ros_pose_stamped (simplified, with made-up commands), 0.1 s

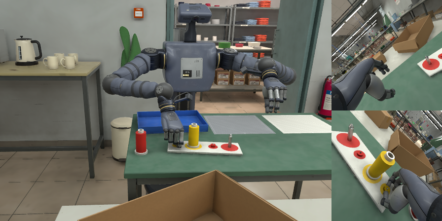R 644 -173 9, 0 0 -100, 98 19 0, 6, tips 18 32 106, 18 60 108, 6 45 63, -10 42 56, -22 42 51. L 639 199 147, 34 -6 -94, -92 18 -34, 52, tips 15 -13 124, 24 -80 126, 6 -80 125, -10 -41 65, -22 -39 59. Base. Camera 1583 -347 465, -94 13 -31, 13 99 1
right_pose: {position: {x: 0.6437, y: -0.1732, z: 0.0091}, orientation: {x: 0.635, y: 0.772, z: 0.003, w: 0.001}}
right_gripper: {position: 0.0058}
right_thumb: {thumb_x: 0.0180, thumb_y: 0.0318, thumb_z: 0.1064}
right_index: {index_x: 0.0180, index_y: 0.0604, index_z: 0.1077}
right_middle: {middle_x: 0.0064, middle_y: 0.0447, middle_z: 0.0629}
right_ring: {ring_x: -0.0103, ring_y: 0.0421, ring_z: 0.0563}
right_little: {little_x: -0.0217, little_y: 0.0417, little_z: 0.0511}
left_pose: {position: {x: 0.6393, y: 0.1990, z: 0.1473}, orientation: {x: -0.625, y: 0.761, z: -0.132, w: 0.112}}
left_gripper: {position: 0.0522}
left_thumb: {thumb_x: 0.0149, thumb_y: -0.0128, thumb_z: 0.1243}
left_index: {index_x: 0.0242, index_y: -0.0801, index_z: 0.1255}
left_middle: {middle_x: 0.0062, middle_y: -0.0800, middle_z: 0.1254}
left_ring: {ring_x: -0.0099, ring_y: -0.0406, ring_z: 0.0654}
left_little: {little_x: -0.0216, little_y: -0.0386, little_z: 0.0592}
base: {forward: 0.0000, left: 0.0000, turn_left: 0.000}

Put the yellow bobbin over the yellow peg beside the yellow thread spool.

right_pose: {position: {x: 0.6438, y: -0.1731, z: 0.0090}, orientation: {x: 0.635, y: 0.772, z: 0.002, w: 0.001}}
right_gripper: {position: 0.0000}
right_thumb: {thumb_x: 0.0180, thumb_y: 0.0358, thumb_z: 0.1044}
right_index: {index_x: 0.0190, index_y: 0.0554, index_z: 0.1057}
right_middle: {middle_x: 0.0063, middle_y: 0.0447, middle_z: 0.0628}
right_ring: {ring_x: -0.0105, ring_y: 0.0423, ring_z: 0.0560}
right_little: {little_x: -0.0213, little_y: 0.0417, little_z: 0.0510}
left_pose: {position: {x: 0.6394, y: 0.1991, z: 0.1472}, orientation: {x: -0.625, y: 0.761, z: -0.132, w: 0.112}}
left_gripper: {position: 0.0521}
left_thumb: {thumb_x: 0.0150, thumb_y: -0.0129, thumb_z: 0.1243}
left_index: {index_x: 0.0241, index_y: -0.0803, index_z: 0.1255}
left_middle: {middle_x: 0.0061, middle_y: -0.0797, middle_z: 0.1253}
left_ring: {ring_x: -0.0099, ring_y: -0.0407, ring_z: 0.0650}
left_little: {little_x: -0.0213, little_y: -0.0386, little_z: 0.0592}
